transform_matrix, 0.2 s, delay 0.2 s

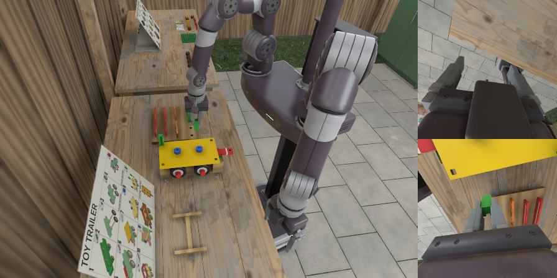R 332 -182 927, 0 -1 -100, 96 -28 1, 19. L 319 412 981, 0 0 -100, 1 -100 0, 94. Base. Camera 673 668 1693, -31 -65 -69, -91 41 3
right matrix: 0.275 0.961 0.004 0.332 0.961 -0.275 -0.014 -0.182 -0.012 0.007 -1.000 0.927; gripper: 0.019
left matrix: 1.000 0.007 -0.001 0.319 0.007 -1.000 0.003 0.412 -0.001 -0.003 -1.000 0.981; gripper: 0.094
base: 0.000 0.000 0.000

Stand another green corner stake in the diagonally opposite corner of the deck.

right matrix: 0.263 0.965 0.000 0.333 0.965 -0.263 0.005 -0.068 0.005 -0.001 -1.000 0.961; gripper: 0.000
left matrix: 1.000 0.007 0.000 0.319 0.007 -1.000 0.003 0.412 0.000 -0.003 -1.000 0.981
